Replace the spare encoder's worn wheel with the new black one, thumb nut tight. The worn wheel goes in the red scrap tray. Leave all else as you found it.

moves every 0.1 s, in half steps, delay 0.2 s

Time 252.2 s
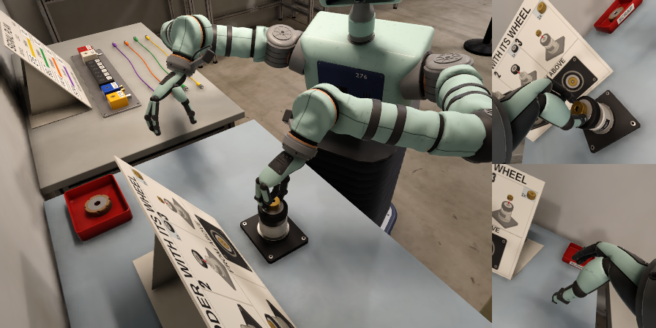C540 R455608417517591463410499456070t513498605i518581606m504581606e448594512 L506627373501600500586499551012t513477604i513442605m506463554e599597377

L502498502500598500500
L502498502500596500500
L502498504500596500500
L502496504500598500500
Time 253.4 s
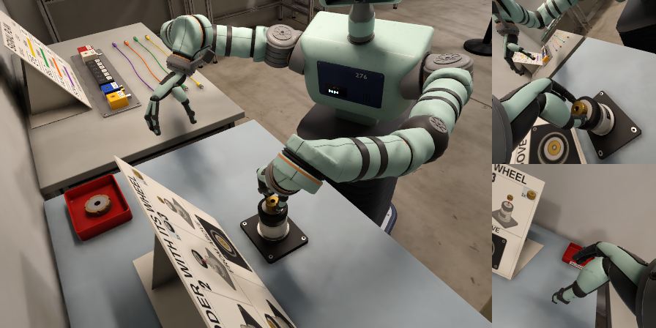C540 R455608418517591463410499456070t513498605i518581606m504581606e448594512 L506627373500600501553501415013t513478604i513442605m506462553e577602386

L506496502500420500500i500498500
L506498500500406500500t501501500i500497500
L504498502500404502500t501502500i500497500
L502496502500402502500
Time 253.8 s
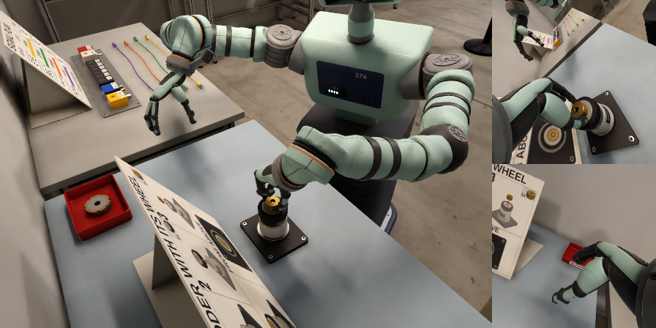C540 R455609418517591462410499456070t513498605i518581606m504581606e448594512 L506627373501600500577499437016t512480605i513441605m506462553e587606380

L502496502500402502500t500503500m500500501
L502496502500404502500t500503500m500501505
L502496502500406502500m500500505
L502496502500406500500i500499500m500500505
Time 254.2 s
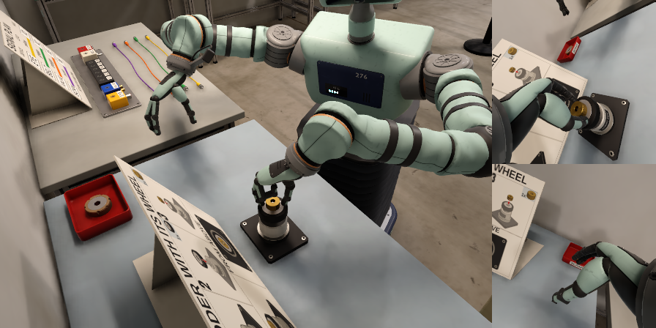C540 R455608418517591462410499456070t513498605i518581606m504581606e448594512 L506627373501600500600499506019t513482605i513438605m506462553e600602376

L502496502500404500500m499500505
L502496502500402500500
L502496502500404500500
L502496502498404500500i499499501m500500501
